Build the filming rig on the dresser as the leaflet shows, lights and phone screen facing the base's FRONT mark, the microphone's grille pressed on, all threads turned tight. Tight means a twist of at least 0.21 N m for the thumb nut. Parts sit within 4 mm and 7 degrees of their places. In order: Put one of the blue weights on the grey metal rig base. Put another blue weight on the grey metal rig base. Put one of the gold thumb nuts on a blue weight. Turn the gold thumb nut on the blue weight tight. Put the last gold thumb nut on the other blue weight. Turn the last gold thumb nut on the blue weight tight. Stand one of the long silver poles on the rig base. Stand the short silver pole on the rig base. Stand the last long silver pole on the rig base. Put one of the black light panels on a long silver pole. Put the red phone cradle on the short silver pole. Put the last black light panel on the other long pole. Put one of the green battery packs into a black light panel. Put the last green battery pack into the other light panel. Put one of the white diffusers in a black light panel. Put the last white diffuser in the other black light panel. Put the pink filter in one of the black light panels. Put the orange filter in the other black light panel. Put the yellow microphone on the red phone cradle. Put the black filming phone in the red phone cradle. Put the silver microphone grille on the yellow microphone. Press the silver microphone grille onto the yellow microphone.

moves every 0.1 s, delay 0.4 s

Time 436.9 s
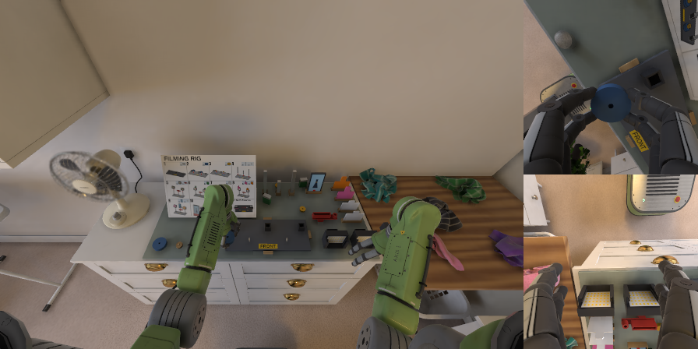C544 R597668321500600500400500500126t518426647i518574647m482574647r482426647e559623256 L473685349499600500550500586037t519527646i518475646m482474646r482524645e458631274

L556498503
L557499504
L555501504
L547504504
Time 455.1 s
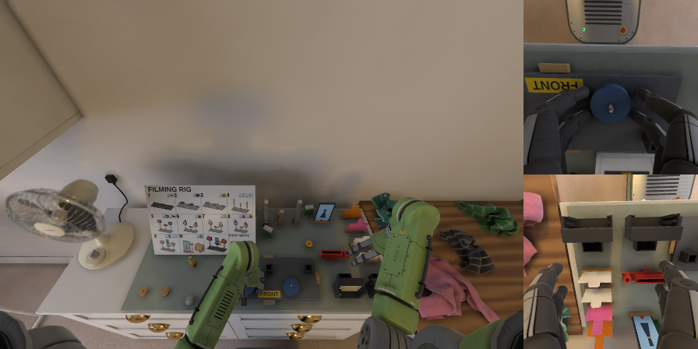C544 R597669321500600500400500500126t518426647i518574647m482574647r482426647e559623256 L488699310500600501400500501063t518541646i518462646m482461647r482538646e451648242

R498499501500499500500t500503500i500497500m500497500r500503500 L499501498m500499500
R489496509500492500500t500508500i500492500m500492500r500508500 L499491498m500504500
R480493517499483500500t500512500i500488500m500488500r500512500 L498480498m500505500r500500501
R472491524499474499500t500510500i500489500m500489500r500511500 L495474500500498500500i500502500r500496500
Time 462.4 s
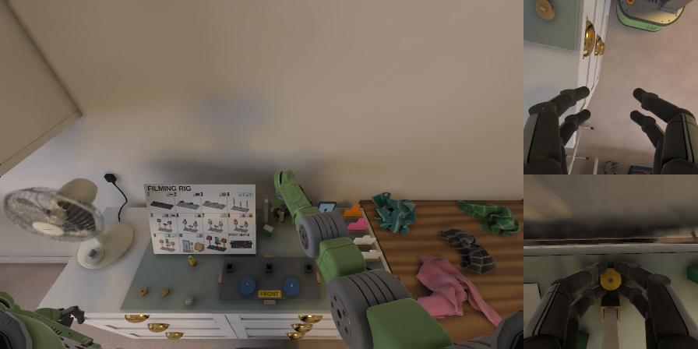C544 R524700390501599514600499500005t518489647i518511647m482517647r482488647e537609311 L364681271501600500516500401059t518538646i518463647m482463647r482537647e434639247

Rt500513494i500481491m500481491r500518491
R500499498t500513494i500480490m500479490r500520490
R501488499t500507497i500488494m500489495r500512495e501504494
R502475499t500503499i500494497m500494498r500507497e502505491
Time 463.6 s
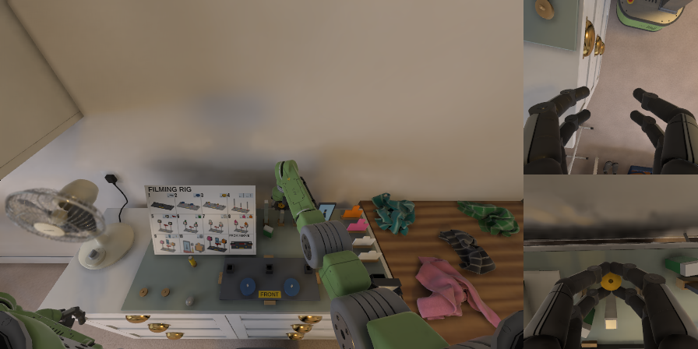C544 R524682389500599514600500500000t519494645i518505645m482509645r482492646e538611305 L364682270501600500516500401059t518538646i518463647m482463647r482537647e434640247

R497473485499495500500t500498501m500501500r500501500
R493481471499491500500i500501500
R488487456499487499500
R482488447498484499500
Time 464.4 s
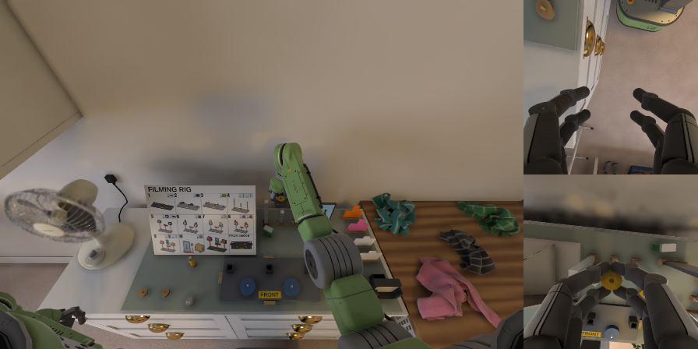C544 R518658372498599513598499518000t519492646i518508646m482510646r482493646e538609289 L364682270501600500516500401059t518538646i518463647m482463647r482537647e434640247

R475507445497479499500m500501500e501514466
R475510445497479499500e502516468
R475514446498480499500r500501500e503515469 Le499501500
R476520447498481499500m500499500
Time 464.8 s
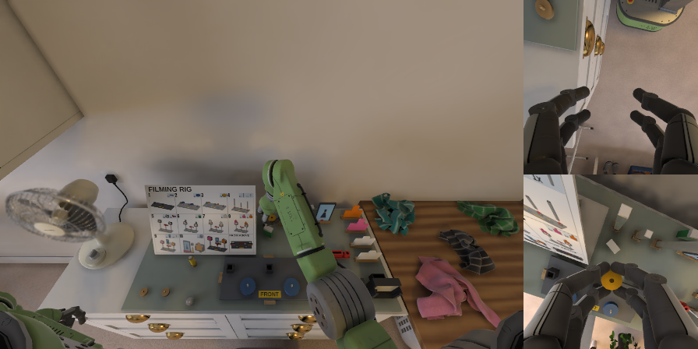C544 R508657348496599510589499546000t519492646i518508646m482510646r482492646e538613272 L364682271501600500516500401059t518538646i518463647m482463647r482537647e434640247

R477528451498482499500i500498499r500502499
R479537456498483499500
R484544467498485499500i500499500r500501499
R490548477498488500500m500501500
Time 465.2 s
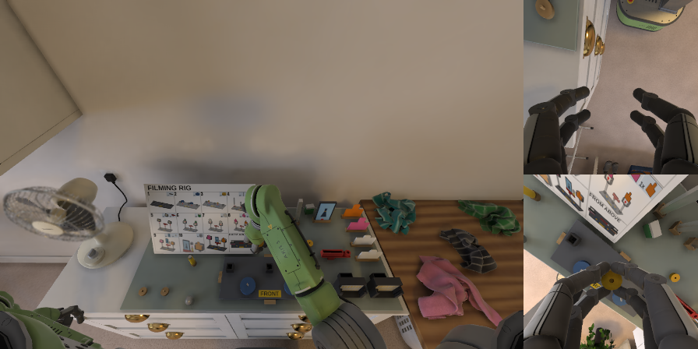C544 R496662325495600507571499570000t519492646i518508646m482510645r482492646e540618257 L364680271500600500516500401059t518538646i518463647m482463647r482537647e434639248

R495541488499493500500
R499531495500496501500
R501516499
Rm500499500
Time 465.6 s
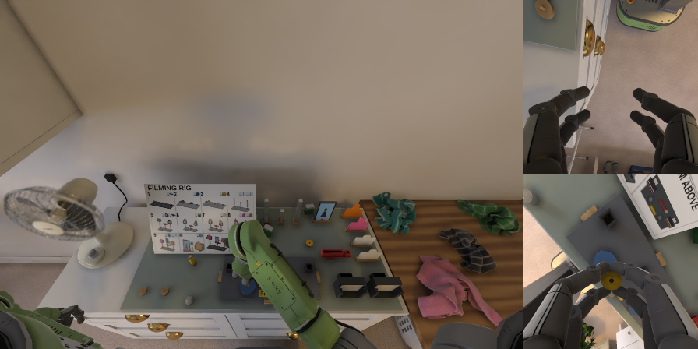C544 R489680310496600503554499584000t519492646i518508646m482510646r482492646e542625251 L364680271501600500516500401059t518538646i518463647m482463647r482537647e434639248

hold
Rt500501500
R501500499
R501504499501500501500r500501500
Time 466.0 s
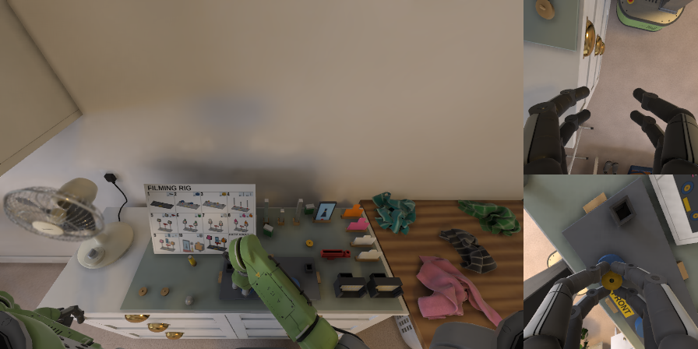C544 R488689309495600503551500586000t519492646i518508646m482510646r482492646e543629250 L364680271501600500516500401059t518538646i518463647m482463647r482537647e434639248

R501508499t499500500m500501500
R502509499501500501500
R501508499t500499500i500500499r500501500
R501505499r500499500
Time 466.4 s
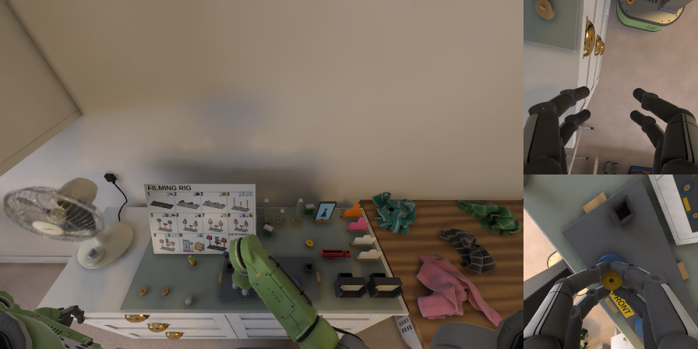C544 R488689309495600504551500586000t519493646i518508646m482510646r482492646e543629249 L364681271501600500516500401059t518538646i518463647m482463647r482537647e434639248

Ri500501500
Rt500501499i500499500m500499500r500501499
Rt500503499i500496499m500496499r500505498
R501501499499504500500t500505498i500493498m500494498r500507497
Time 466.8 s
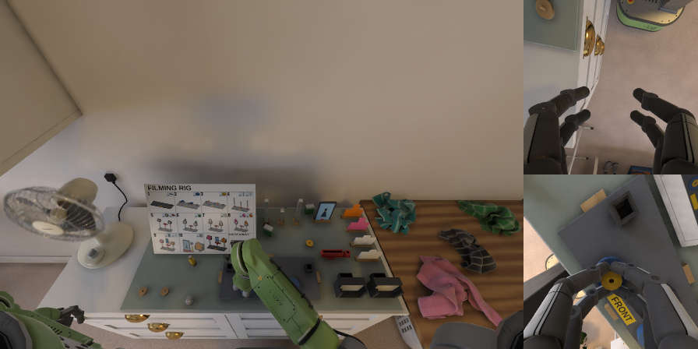C544 R488693309494600505551499586000t519492646i518508645m482510645r482492646e544630249 L364680271501600500516500401059t518538646i518463647m482463647r482537647e434639248

R501502499498524499500t500505498i500492497m500492497r500509497
R501502499498545498500i500493497m500494497r500507497
R501501499497555498500t500503498i500496498m500495498r500505498
R501502499496557499500t500502499i500498499m500497499r500504499
R502502499496557500500i500498500m500498500r500503499
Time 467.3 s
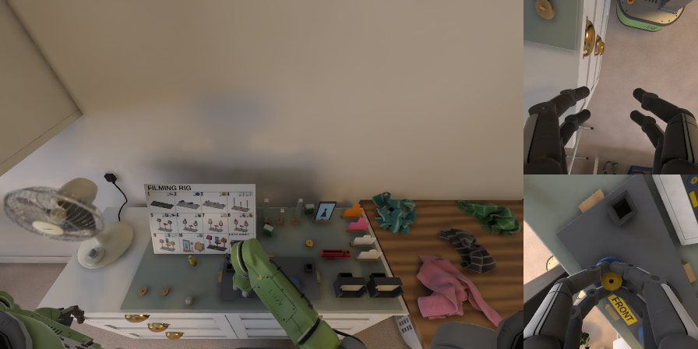C544 R488693309495600504563500578000t519493646i518506645m482509645r482493645e543631249 L364680271501600500516500401059t518538646i518463647m482463647r482537647e434639248

R502502499497557500500t499503499i500496499m500495499r500505498
R502502499498557500500m500495498r500506497
R502502498498557500500
R501502498499557500500i500498499m500497498r500504498
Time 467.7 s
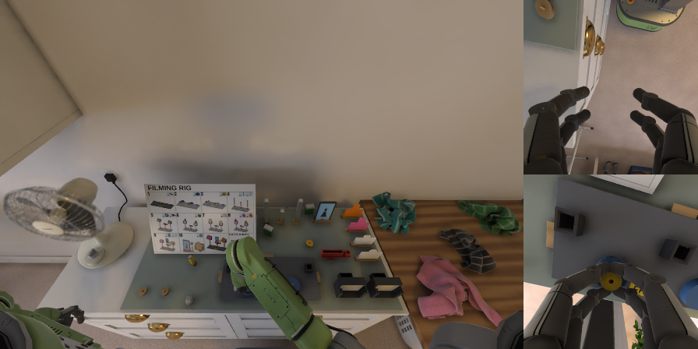C544 R488693309499600502600501505000t519493646i518506644m482509645r482493646e541633252 L364681271501600500516500401059t518538646i518463647m482463647r482537647e434639248

R501502498499557500500t500502499i500499500m500498499e499502501
R501501498499557500500r500503499
R501501498499557500500i500498500m500497499r500505498
R501502499500557500500t500503499i500497500m500495499r500506498
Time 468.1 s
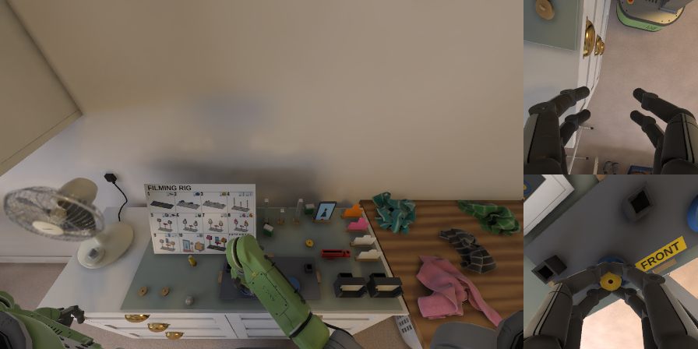C544 R489693309499600500569500428000t518493646i518504644m482509645r482493645e541635252 L364680271501600500516500401059t518538646i518463647m482463647r482537647e434639248

R501502499500557499500i500497499m500495498
R501501499499557500500
R501501499499557500500i500498499m500496498r500505498
R501502499500557500500t500502499i500500501m500498499r500504498
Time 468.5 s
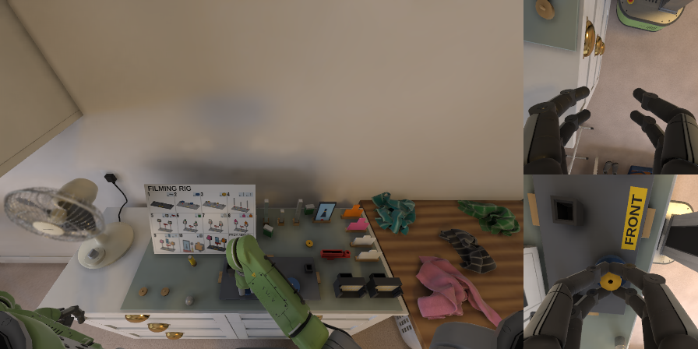C544 R489693309499600500491500400000t519493645i518504644m482509645r482493645e541637252 L364681271501600500516500401059t518538646i518463647m482463647r482537647e434639248

R501502499500557500500t500501500m500499500r500503499
R501501499500557500500i500501501r500502499
R502501499499556500500
R501502499499556500500t499500500m500499500r500501500
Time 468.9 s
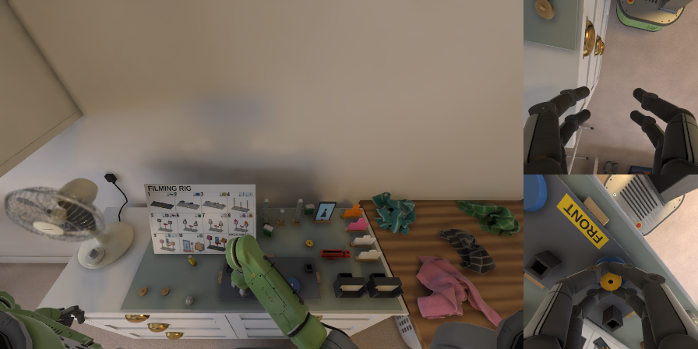C544 R489694309500600500419500442000t519493645i518504644m482509645r482493645e540640253 L364681271501600500516500401059t518538646i518463647m482463647r482537647e434639248

R501502499500557500500i500501501
R502501499500557500500t500499500i500502501m500501500
R502502499500557500500r500501500
R501502499500557499500t500497500i500505501m500502500r500497500
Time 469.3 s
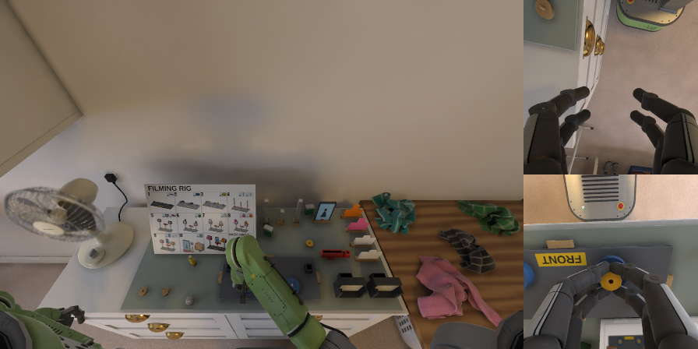C544 R489693309500600499403500523000t519493646i518505644m482510646r482493646e540642253 L364681271501600500516500401059t518538646i518463647m482463647r482537647e434639248

R501502499500553499500t500493501i500509502m500505501r500493501
R502502499500533500500t500491501i500512502m500507501r500490501
R502501499500512501500i500511502m500507501r500490501
Rt500496500i500509501r500493500
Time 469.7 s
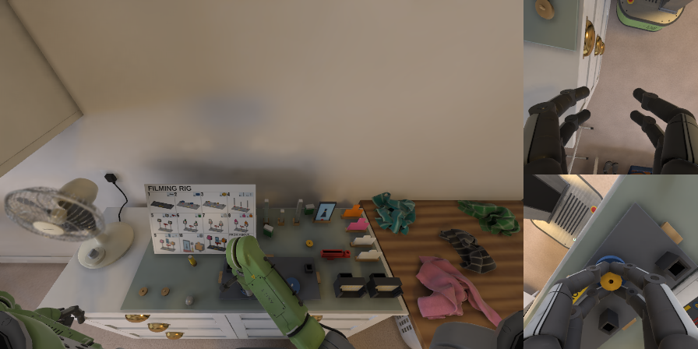C544 R489693309500600500453500588000t519492646i518506644m482511646r482493646e540644253 L364681271501600500516500401059t518538646i518463647m482463647r482537647e434639248

R501499499500500500500i500504501m500502500r500497500
Ri500501500
R500499499500496500500i500499500
R500499499500475500500
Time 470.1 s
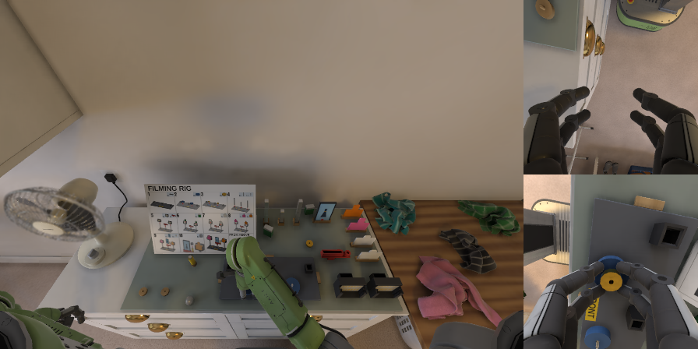C544 R489694309500600500481500598019t519483647i518518647m482518647r482482647e540645253 L364681271501600500516500401059t518538646i518463647m482463647r482537647e434639248

R501499500500453500500
R501499500500444500500
R501499499500442500500e500493500
R501499499500441500500
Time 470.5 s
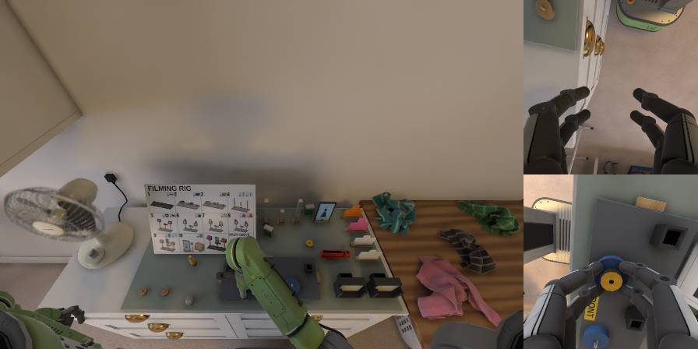C544 R489694309500600500466500594021t519482647i518519647m482518647r482481647e540645253 L364681271501600500516500401059t518538646i518463647m482463647r482537647e434639248

R501498499500441500500
R501499499500441500500
R500499499500441500500
R500500499500441501500
